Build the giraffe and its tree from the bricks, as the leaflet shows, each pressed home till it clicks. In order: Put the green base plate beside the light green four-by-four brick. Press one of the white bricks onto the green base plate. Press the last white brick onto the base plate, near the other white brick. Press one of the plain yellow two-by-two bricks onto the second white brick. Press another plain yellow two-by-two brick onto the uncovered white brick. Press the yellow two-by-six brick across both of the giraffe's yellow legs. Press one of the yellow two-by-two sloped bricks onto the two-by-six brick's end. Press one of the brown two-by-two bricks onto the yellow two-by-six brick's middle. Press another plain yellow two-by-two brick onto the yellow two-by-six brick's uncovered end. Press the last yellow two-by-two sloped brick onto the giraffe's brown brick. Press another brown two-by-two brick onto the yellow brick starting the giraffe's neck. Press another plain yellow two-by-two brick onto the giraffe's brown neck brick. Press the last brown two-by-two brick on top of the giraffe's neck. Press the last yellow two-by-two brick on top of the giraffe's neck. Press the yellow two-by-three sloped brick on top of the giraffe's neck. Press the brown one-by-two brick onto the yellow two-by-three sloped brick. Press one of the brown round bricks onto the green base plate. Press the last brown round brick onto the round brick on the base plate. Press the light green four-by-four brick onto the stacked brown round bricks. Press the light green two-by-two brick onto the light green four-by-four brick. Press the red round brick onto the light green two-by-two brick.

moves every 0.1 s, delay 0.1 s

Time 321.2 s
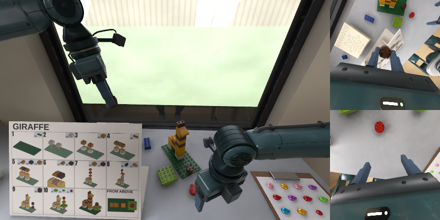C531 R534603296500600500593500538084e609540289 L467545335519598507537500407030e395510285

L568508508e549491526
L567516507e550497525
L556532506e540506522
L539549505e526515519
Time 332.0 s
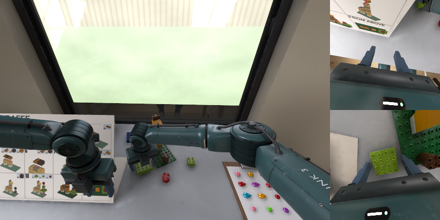C531 R477626341493598520592499538084e551556306 L454603302500600500600500496052e386523282

R500502500499499501460
R500502500499499501460
R500502500499500501460
R500501499500500501460
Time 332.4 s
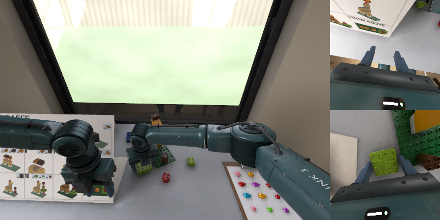C531 R477626341492598519592499539069e551556306 L454603302500600500600500496052e386523282

R500501500500500500490
R500501499499500500490
R500499499499500501490
R501486497e506488502
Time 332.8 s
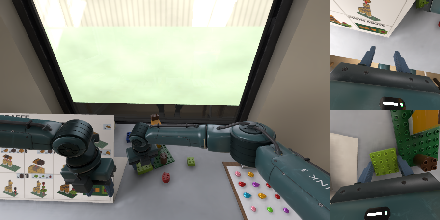C531 R477626341492598519592499539062e551556306 L454603302500600500600500496052e386523282

R504471494
R512460492
R522460491500499500500
R535465489500497500500
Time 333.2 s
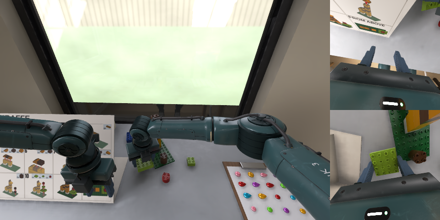C531 R479616339491598519592500539062e555550307 L454603302500600500600500496052e386523282

R544472491500497500500
R543479508499497499500e540486494
R536486526499496499500e527492495
R524499533e510500498
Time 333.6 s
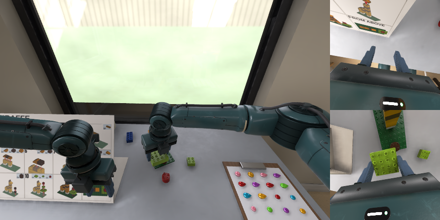C531 R493605336490598519591501542062e573543306 L454603302500600500600500496052e386523282

R513509528500498500500e501505500
R505509517
R501503506
hold
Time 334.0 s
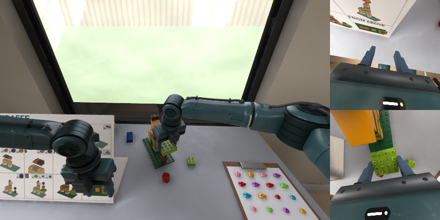C531 R502605348490598518589501546062e575543306 L454603302500600500600500496052e386523282

hold
R494501496501502500500
R488502493501503500500
R490502494501503500500
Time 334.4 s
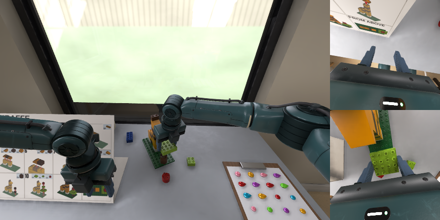C531 R501605348490598519589500545062e575544306 L454603302500600500600500496052e386523282

hold
hold
R500500500
R500501500
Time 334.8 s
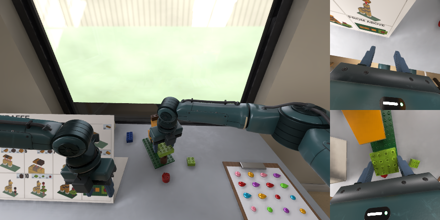C531 R499606347491598520591500542062e573544306 L454603302500600500600500496052e386523282

R500509500
R500518500500499500500
R500519500
R500514501
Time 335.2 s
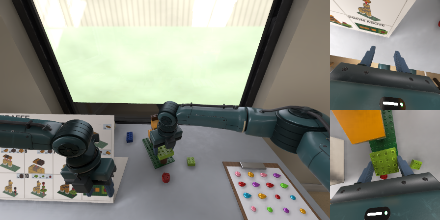C531 R499610347491598520590500543062e573546306 L454603302500600500600500496052e386523282

R500510500
R500508500
R500509500
R500512500
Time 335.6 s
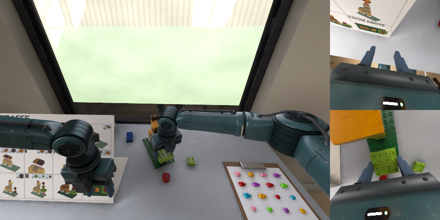C531 R499614347490598520590500543062e572549306 L454603302500600500600500496052e386523282

R501515500
R501516500
R501517500
R501516500
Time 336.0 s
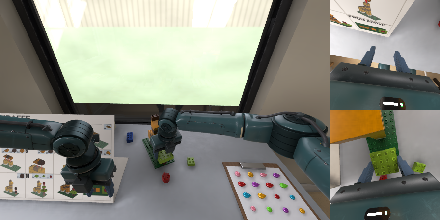C531 R499615348490597520590500543062e572550307 L454603302500600500600500496052e386523283

R501509500
R501503500
R501501500
hold
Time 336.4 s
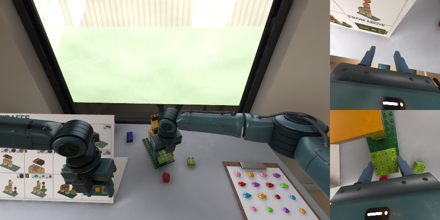C531 R499615347490597520590500543062e573549306 L454603302500600500600500496052e386523282

hold
hold
R500501500499500499518
hold
hold
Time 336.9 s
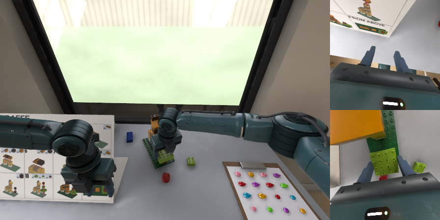C531 R499615347491598520590500543069e572549306 L454603302500600500600500496052e386523282

hold
R500497499
R500485500e502489500
R503472498500501500500e505480500 L503500500
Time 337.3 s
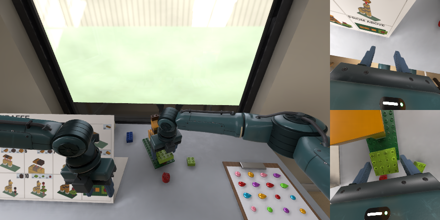C531 R499614347491598519590500543080e572549306 L454603302500600500600500496052e386523282

R516468490499504500500e519481497 L520502503501500500500
R532472480497507499500e533485492 L540503506503499500500
R546483472496509499500e546490486 L556504509504499500500
R553494467496510499500e550493481 L562504511504499500500
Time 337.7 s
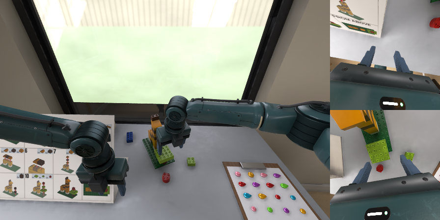C531 R508602341493598518593500537080e579542304 L465604304500600502600500496052e393521289

R557501464495510498500e552495476 L565505516504498499500
R558503463495510498500 L563505521505498499500
R557502464495510499500 L559504528505499499500
R557502464495511499500 L556504535505499500500e555506516
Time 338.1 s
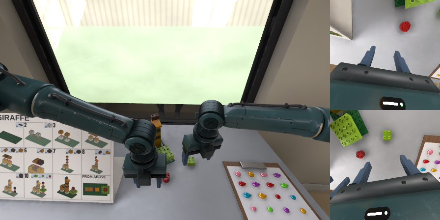C531 R531602326497599513597500523080e601540295 L492606311500600509600500499052e419520305

R557503464495511499500 L552503541505498500500
R557503463494511499500 L550503545505498500500
R557503463494510499500 L548504547505499499500
R555503464495510500500 L546505546505499499500
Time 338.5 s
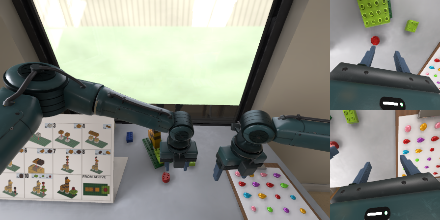C531 R555602312499600506600500508080e620541277 L514608328499599515600501501052e442525310

R549502468495509500500 L540507541505499500500e544516498
R539502474496507500500 L531508532504499500500
R522501486498504499500 L516506520
R508500495
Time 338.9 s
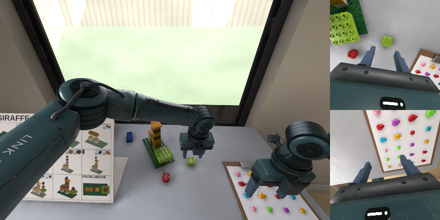C531 R573603300499600501600501496080e632542254 L530610342500598520600500502052e460532310

L499500503
hold
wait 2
R500500501
hold
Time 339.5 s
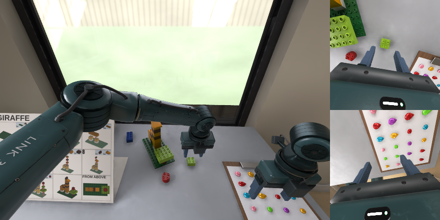C531 R574603299500600500600500496080e633543252 L530611343500598521600500502052e462533310

R500501501
hold
hold
hold
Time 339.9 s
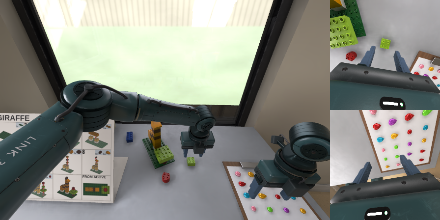C531 R574603299500600500600500496080e633543252 L530611343500598521600500502052e462533310

L500516504
L500531508500501500500
L500536509
L500529507500501500500
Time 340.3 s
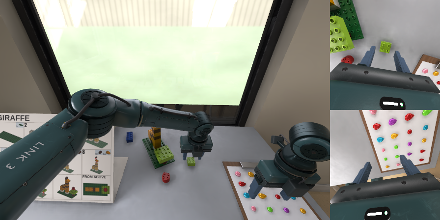C531 R574603299500600500600500496080e633543252 L530619345500598520600500502052e463538310

L500517503
L500506501
hold
hold
L500500500501500500460
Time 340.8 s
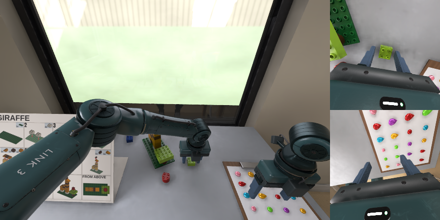C531 R574603299500600500600500496080e633543252 L530625347500598520600500501052e465544310

L500500500500500500460
L500500500500500500460
L500500500500500500460
hold
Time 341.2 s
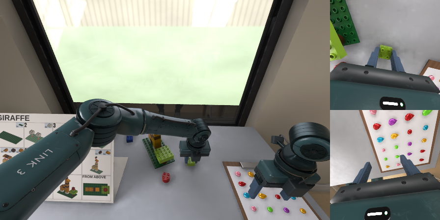C531 R574603299500600500600500496080e633543252 L530625347500598521600500501031e465544310

hold
L500492499e501492500
L500477496e496480500
L498463495500498500500
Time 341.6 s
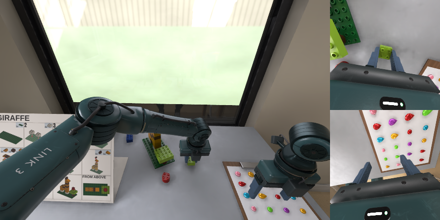C531 R574603299500600500600500496080e633543252 L530623346500598521600500501030e465543310

L492454497500495500500
L480454500499491500500
L464461502499486500500
L451473503500481500500e461474500
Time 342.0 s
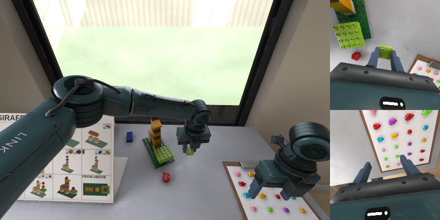C531 R574603299500600500600500496080e633543252 L524604345498598521599500510030e459531310

L444483503500479500500e458477498
L448494503499481501500
R500500500 L460504502499485501500
L475508501500491501500
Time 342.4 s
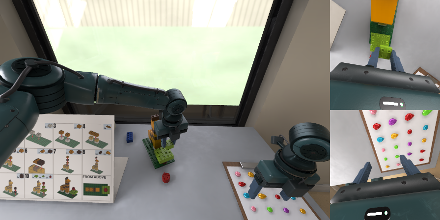C531 R574604299500600500600500496080e633543252 L503599347492598519593500537030e442522310

L489505500500496500500
hold
L501500500
hold
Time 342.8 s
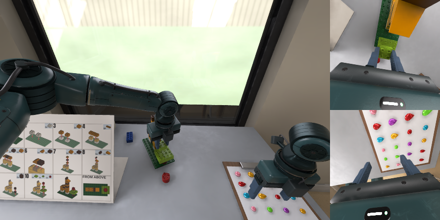C531 R574603299500600500600500496080e633543252 L498601347491598519590500543030e437523309

hold
L503506502
L505511503
L503513502
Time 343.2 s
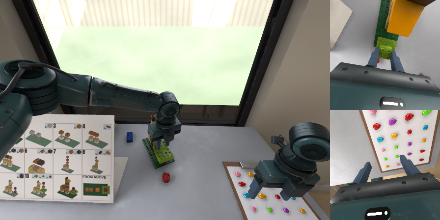C531 R574603299500600500600500496080e633543252 L499601347491598519591500542030e438523310

L501512501
L500510500
L500508500
L500506500
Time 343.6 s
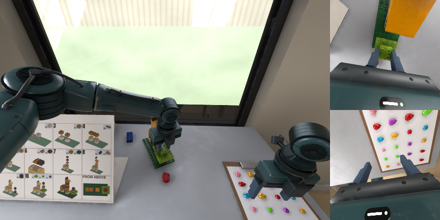C531 R574603299500600500600500496080e633543252 L500607348491598519591500542030e439527311

L500505500
L500508500
L500512500
L500516500e504505501
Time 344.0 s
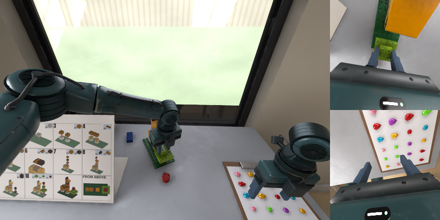C531 R574603300500600501600500496080e633543252 L500608348492598520591499542030e439528311

L499519500
L499516500
L499515500
L499509500
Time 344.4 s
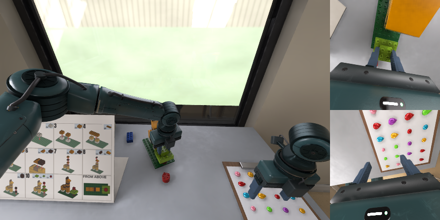C531 R574603300500600501600500496080e633543253 L500609349491598520591499542030e440528312

L499502500
L499501500
hold
hold
